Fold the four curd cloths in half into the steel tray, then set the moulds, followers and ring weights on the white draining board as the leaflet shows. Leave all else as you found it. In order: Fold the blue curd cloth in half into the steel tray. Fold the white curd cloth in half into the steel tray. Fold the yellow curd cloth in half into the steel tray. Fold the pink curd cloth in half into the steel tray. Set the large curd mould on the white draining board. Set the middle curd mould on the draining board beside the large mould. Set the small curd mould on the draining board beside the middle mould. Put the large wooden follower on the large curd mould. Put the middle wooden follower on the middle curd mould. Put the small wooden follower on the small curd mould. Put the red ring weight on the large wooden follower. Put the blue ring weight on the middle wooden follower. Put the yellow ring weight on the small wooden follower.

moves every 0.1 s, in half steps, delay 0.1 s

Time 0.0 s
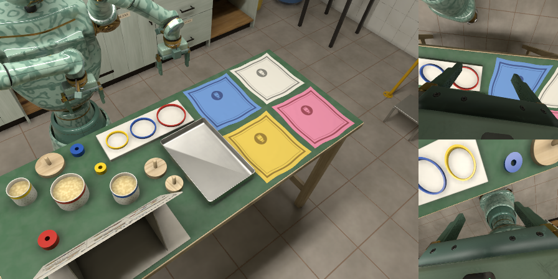C554 R396743456500600500413500451110e339673414 L475739510500600500587499548110e423639487

hold
B500501500
B499504499
B497509499
R501500502 L501500502 B496514498
B494518497
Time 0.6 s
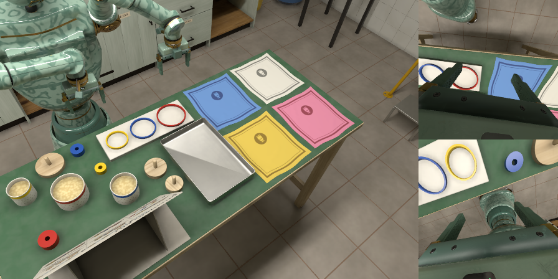C554 R398743458500600500413500451110e342673416 L477739511501600501588499548110e425639490

B493522496
B492526496
B491530495
B490534495
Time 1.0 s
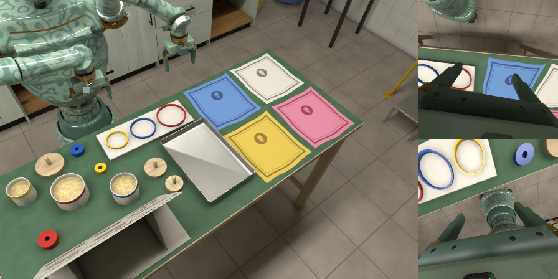C554 R403743463500600500412500452110e346673422 L482739516501600500588499547110e430639494

R501498502 B489537494
B488540493
B487543493
B487546493
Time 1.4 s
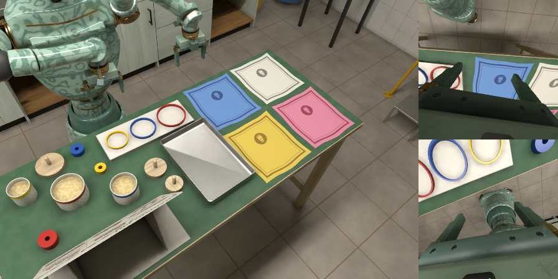C554 R413743474500600500412500453110e355673433 L494739525500600500589499546110e440639504

B486548492
B486550492
B485550492
B485552492
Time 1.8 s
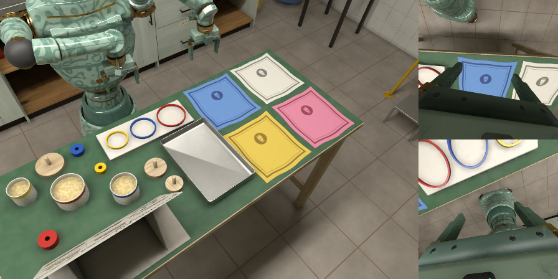C554 R427743487500600500411500455110e368673448 L508740537500600500590500544110e454639517

B484552492
B484553492
B485552492
B485552491
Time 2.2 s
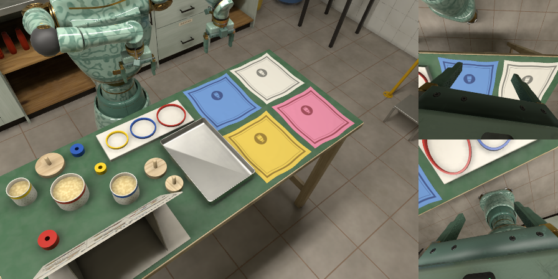C554 R442743502500600500410500457110e382673463 L524740549500600500591500542110e470639531

B485550492
B485550492
B486548493
B487546493
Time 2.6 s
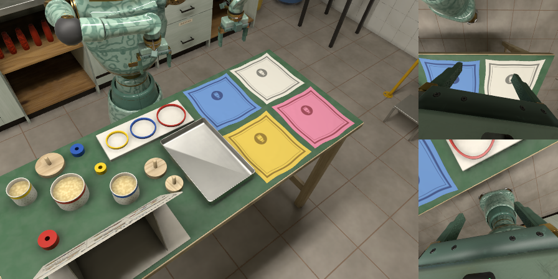C554 R457743515500600500409500459110e396673478 L540739561500600500592499540110e486639544

B487543493
B488540493
B489536494
B490534495
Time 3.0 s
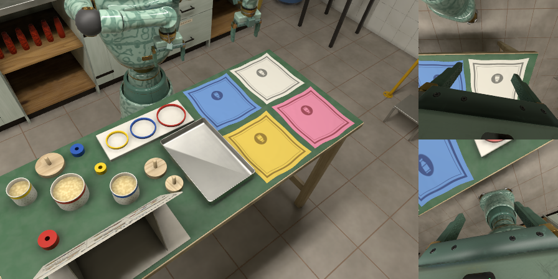C554 R470743527500600500408500461110e408673491 L555740570500600500593500538110e500639554

B491530495
B492526496
B494522497
B495517497
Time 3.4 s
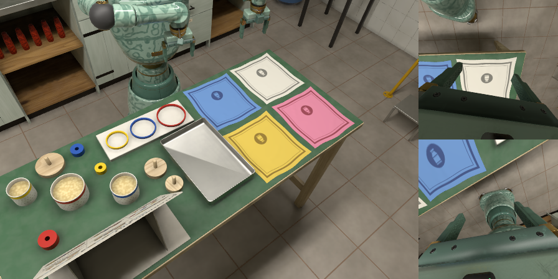C554 R480743535500600500407500463110e419673501 L565740578500600500593500536110e511639563

B496513498
B497509499
hold
hold
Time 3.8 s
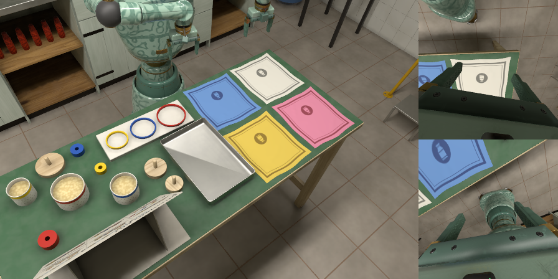C554 R484743538500600500407500463110e421673504 L569740580500600500593500536110e514639565

hold
hold
hold
hold
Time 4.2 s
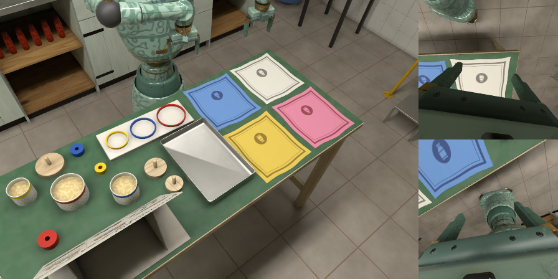C554 R484743538500600500407500463110e421673504 L569739580500600500593499536110e514639565

Le498506492
Le494512485
L500500500e493516481
Le494512487
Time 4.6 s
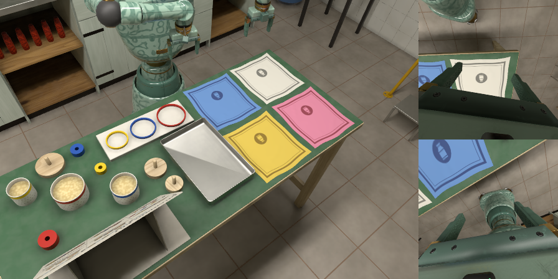C554 R484743538500600500407500463110e421673504 L569739580500600500593499536110e513641563

hold
hold
hold
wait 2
L509500502503504497500
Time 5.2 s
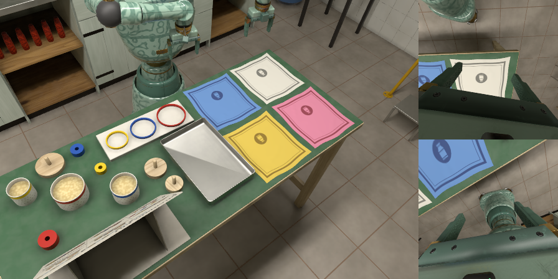C554 R484743538500600500407500463110e421673504 L569740580500600500593499536110e513642562

L535498505509516489500
L574496511517532479500
L613490512528548467500
L650480510540564458500
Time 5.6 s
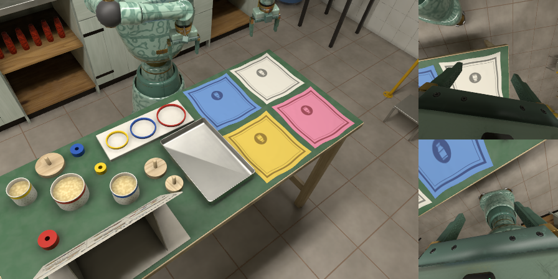C554 R484743538500600500407500463110e421673504 L580739581512599508597487520110e514644560

L679462500553578452500
L701442486566590446500
L709422459580598443500e534578457
L701408426591600439500e532588458
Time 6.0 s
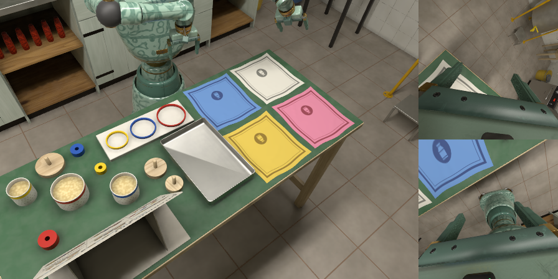C554 R484743538500600500407500463110e421673504 L618730580554580526580461454110e522654554

L683398387603600438500e531596462
L652400352607596437500
L610414326605590438500e528592480
L570432310601582437500e525590487
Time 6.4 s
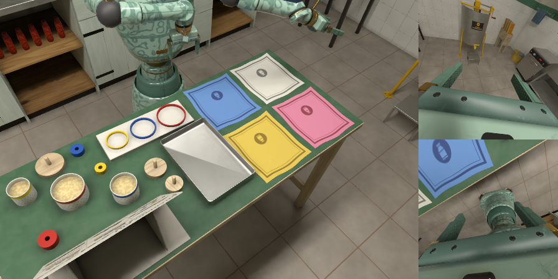C554 R484743538500600500407500463110e421673504 L653711555594531513515499401110e529674546

L533456310593574437500e525586493
L501480325578562443500e522574498
L482498353561550452500e515562502
L475504387548540462500e513548503
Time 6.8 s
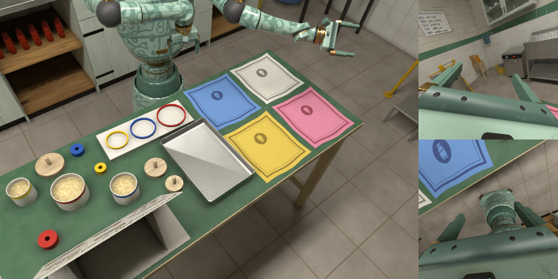C554 R484743538500600500407500463110e421673504 L658704517596494472481559422110e535691544

L478506427530526475500e507532502
L486504464515514486500e504516501
L495500489e502504501
Le502500501
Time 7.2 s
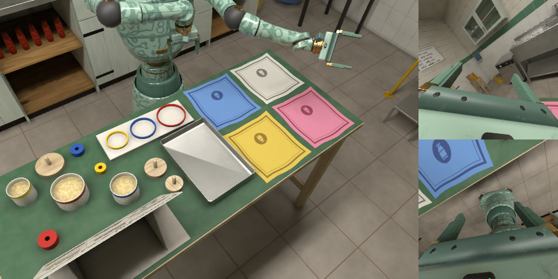C554 R484743538500600500407500463110e421673504 L654706504589487456480576438110e536698545

hold
hold
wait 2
L499496502
hold
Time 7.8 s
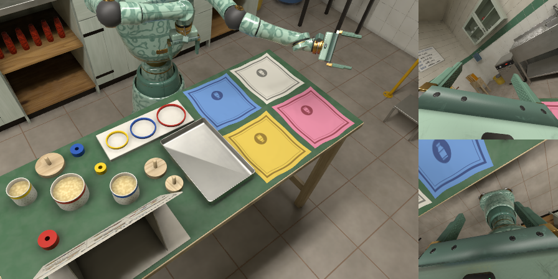C554 R484743538500600500407500463110e421673504 L654706504589486456480575437110e536698545

hold
hold
L499498502502500499500
L501490504506502492500
L505478509513504478500
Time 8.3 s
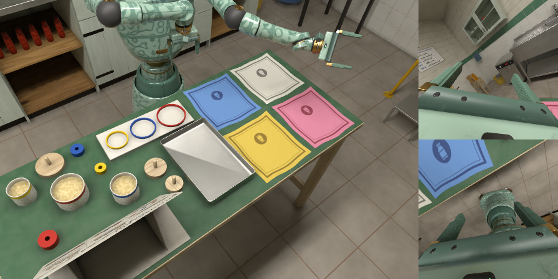C554 R484743538500600500407500463110e421673504 L654705504588486455481576438110e536698545

L508466512523504463500
L502454508534506449500
L489448499544510436500e524562520
L469452484553514421500e531574529
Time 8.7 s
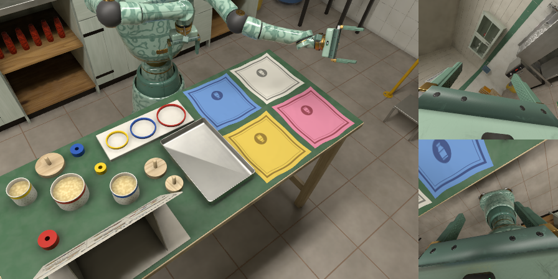C554 R484743538500600500407500463110e421673504 L655698505580471448503589455110e539704546

L445470465561520413500e533580537
L419496448564526408500e531580543
L395530434566532403500e530580548
L376568428565538403500e527578553
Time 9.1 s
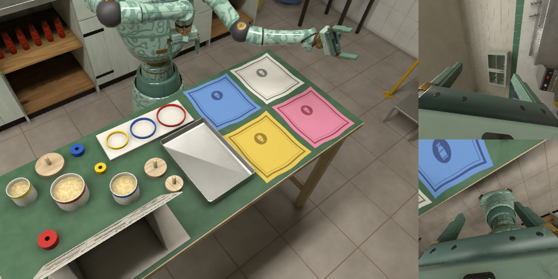C554 R484743538500600500407500463110e421673504 L642694497546459421555583489110e545719553

L368602437562544408500e524572556
L366626452556548418500e519562555
L374638471547548429500e514554552
L389634489538546442500e511544547
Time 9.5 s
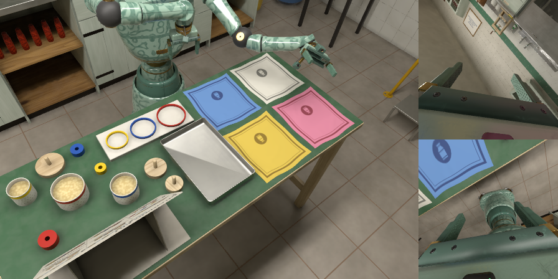C554 R484743538500600500407500463110e421673504 L616716485498484401592538492110e549734564

L411616502531538456500e511532539
L438584507523530469500e508520529
L465548508512518482500
L485520506
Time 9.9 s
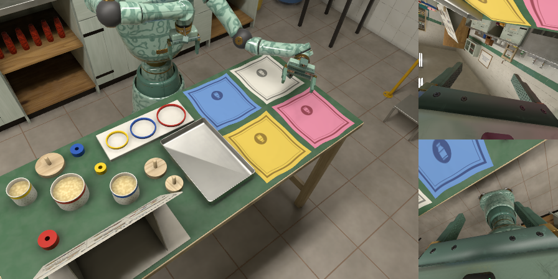C554 R484743538500600500407500463110e421673504 L600738486473507404595514474110e551742572

hold
L498498501
hold
hold
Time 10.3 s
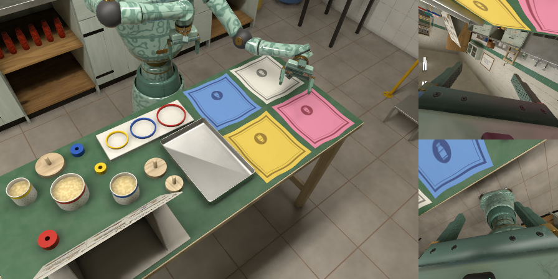C554 R484743538500600500407500463110e421673504 L599739486471508405595513472110e551743572

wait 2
L495492497501502496500
L487482491501506487500
L477472484502510477500e507486496
L469462477504512468500e509482495
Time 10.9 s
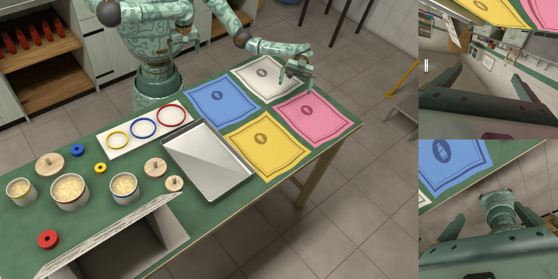C554 R484743538500600500407500463110e421673504 L598738485470510405595510471110e551742572

L459454472504516462500e510478491
L448450469504518455500e509476487
L439448467504522447500e511472487
L431450467504526439500e511468487
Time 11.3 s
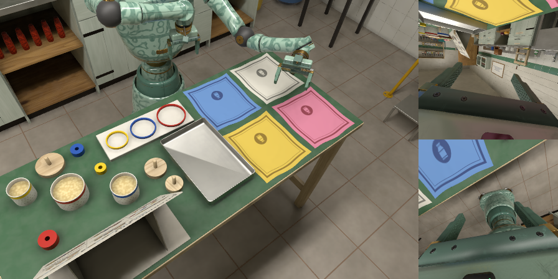C554 R484743538500600500407500463110e421673504 L590729479464521409591485460110e553738570

L423454469505530434500e513464486
L418460473506530432500e511464487
L413470476507532428500e511462487
L410482481506536426500e511460489
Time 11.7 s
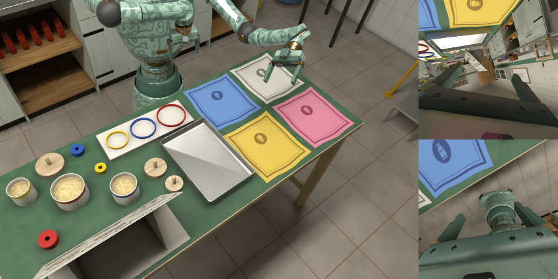C554 R484743538500600500407500463110e421673504 L574720473461542418565450443110e555730567

L413494487508538425500e512460490
L417508494510540425500e512460490
L423522500513540426500e510462493
L434534508516540429500e511464495
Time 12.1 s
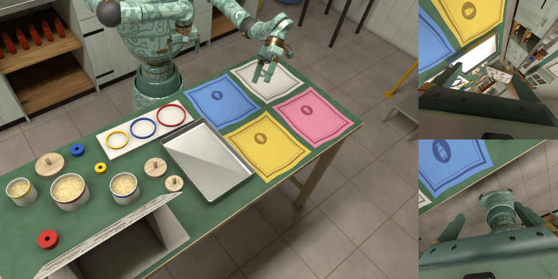C554 R484743538500600500407500463110e421673504 L554719469473569433506432427110e558721565

L446544515516538431500e512466497
L460550519518536437500e510470499
L470552525519536443500e508470500
L479556529521534447500e508472500
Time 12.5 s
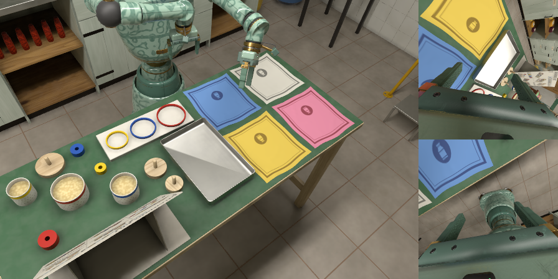C554 R484743538500600500407500463110e421673504 L544729473495585448455451425110e560714564

L490554530520530453500e509476502
L498550532520526459500e507478502
L502544531519522464500e505480503
L504536528517518470500e505484503
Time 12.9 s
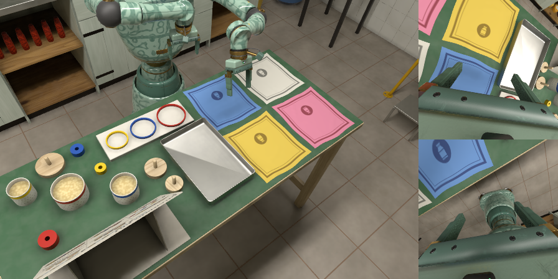C554 R484743538500600500407500463110e421673504 L542739478512590458430478432110e562710565

L504530524514516477500e505488503
L505522517510510485500e505492503
L505512511506506490500e502494501
hold
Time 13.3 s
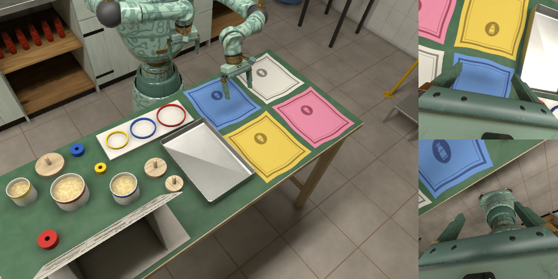C554 R484743538500600500407500463110e421673504 L544745483524591465420498440110e563708565

hold
hold
R511500495498498499490 L498506501500500500490
R522502490493496496479 L498512501500500500479
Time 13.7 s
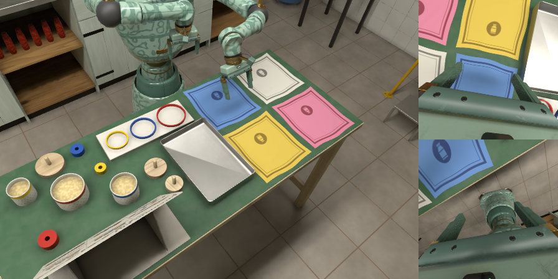C554 R484743538500600500407500463110e422673504 L544746483525591466420500440110e563708565

R534504487488494495500 L499518498
R541508482486492494490 L499522496500502500490
R546512479485492492500 L499526496
R550518478483490490490 L499530496500502500490
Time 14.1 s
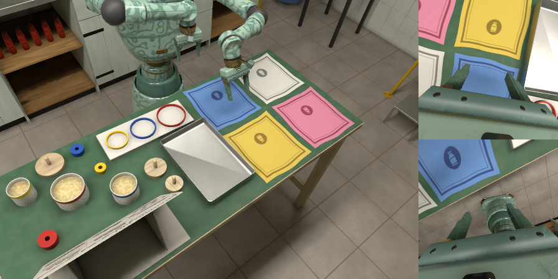C554 R490744535503600493409500459079e426673506 L544750483525591466419500441079e562709565

R552524477480488489500 L501532496
R552530477478488487489 L501534496500502500489
R547534476478488487500 L499536496
R546538477478488487490 L499536496500502500490
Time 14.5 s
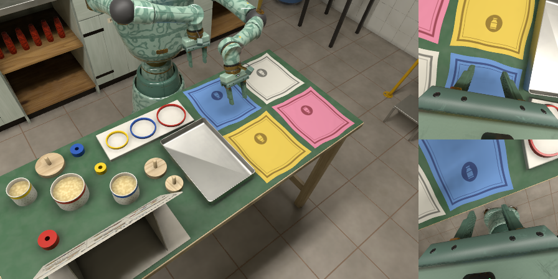C554 R501749530512597480412501452058e433674510 L544757482525591466419500442058e561713565

R540542481480488487500 L498536494
R536544482480488487500 L500536494
R529546484485492492500 L499534496499502502500
R522548488 L499530496
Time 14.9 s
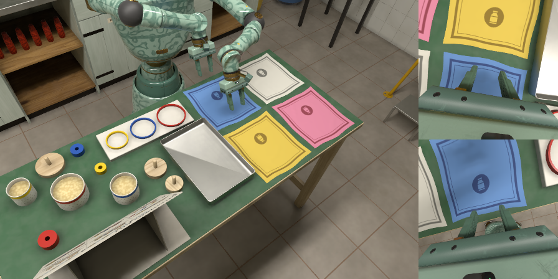C554 R510758525522592467417500445048e439678513 L544765481525591466418501443048e560717565

R516552491 L499526496
R512550492 L497524497
R509544495 L499518498
R506534498 L500514500500502500500
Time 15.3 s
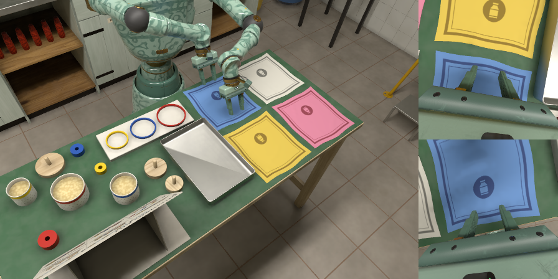C554 R514768523523591465417500444048e443686514 L544771480523591465418499443048e559720565

R502518501 L500508500
R500506500
R498500501
hold
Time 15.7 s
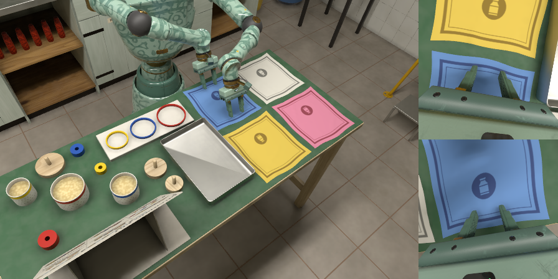C554 R515773522523591465417500444048e444689514 L544773479523591465417500444048e559721565

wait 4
R498498501
hold
hold
R501498502
L501500502
R501502502 L501504502
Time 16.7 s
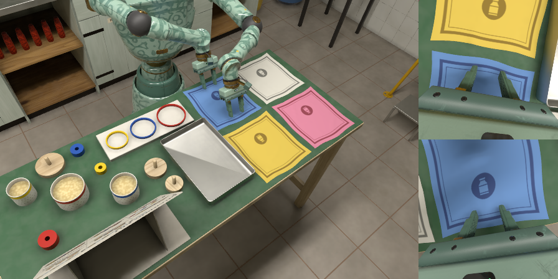C554 R515773522524591465417500444048e444689514 L544773479523591465417499444048e559721565

R498504501 L498506501
R498504501 L498506501
R500504500 L498504501
R501504502 L501504502
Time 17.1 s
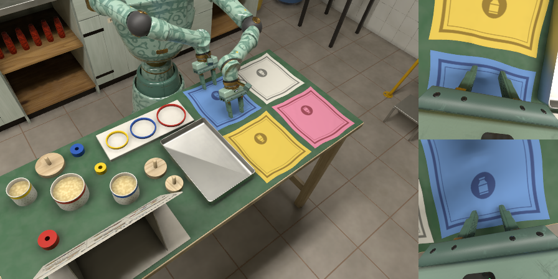C554 R515774522523591465417500444048e444690514 L544774479523591465417500444048e558722565

R501504502 L500504500
L500506500
L498506501
L500506500
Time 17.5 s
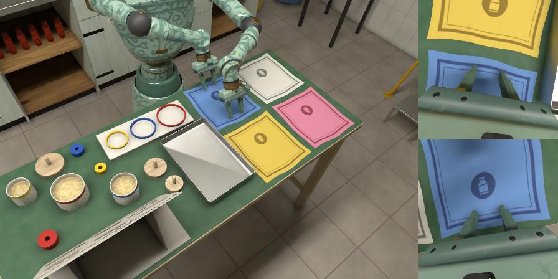C554 R515774522524591465417500444048e444690514 L544776480523591465417500444048e558723566

L500504500
L500504500
L500506500
hold
L500506500500500500500
hold
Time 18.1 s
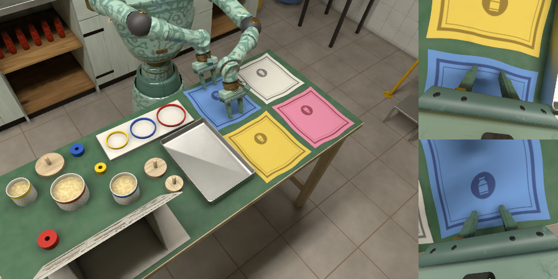C554 R515774522524591465417500444048e444690514 L544776480523591465417500444048e558723565

hold
R500504500500500500493 L500506500500500500493
hold
hold
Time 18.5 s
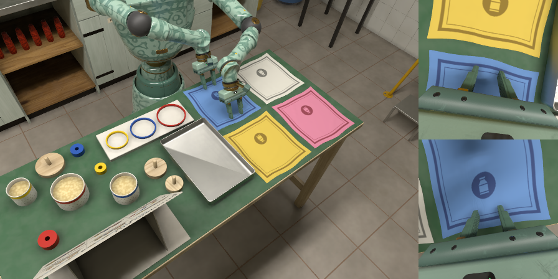C554 R515774522524590465417500444041e444690514 L544776480524591465417501444042e558723565

L498504501
R500504500501500502494 L498504501501500502493
hold
L498506499
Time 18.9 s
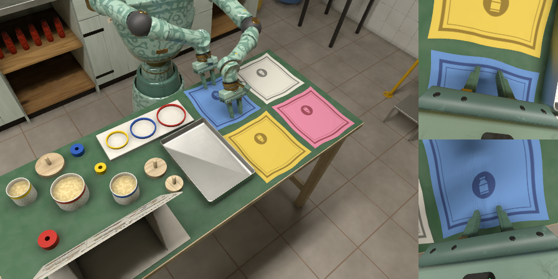C554 R515774523524591465417500444036e444690515 L544776480524591466417501444036e558723565

hold
R498504501500500500494 L498504499499500502494
hold
L498506499
hold
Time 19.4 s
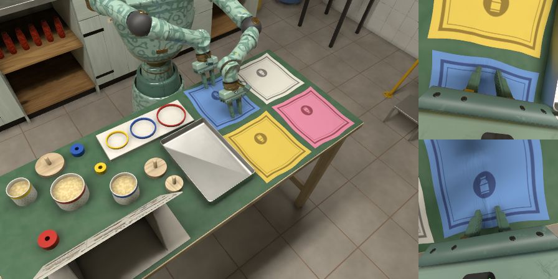C554 R515774523524590465417500444030e444690514 L544776480524591465417500444030e558723566

R498504499501500502493 L498506499500500500493
hold
L496504499
R498506499
R498506499500500500493 L498506499501502502494
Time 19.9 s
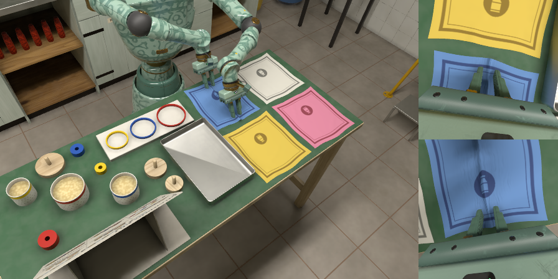C554 R515774523524591465417500444024e444690514 L544776480524591465418501443024e558723565

R498504499
hold
hold
R498504501501500502494 L498504499501500502493
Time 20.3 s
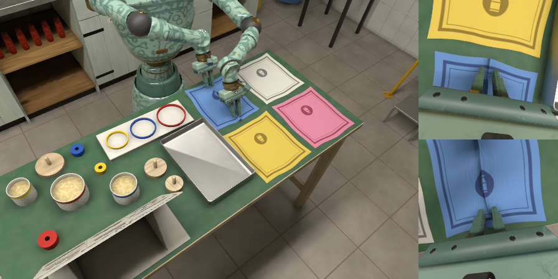C554 R515774523524590465417500444018e444690514 L544776480524591465417500444019e558723565

hold
L498506499
hold
R499504498500500500495 L498506501498500501495
hold
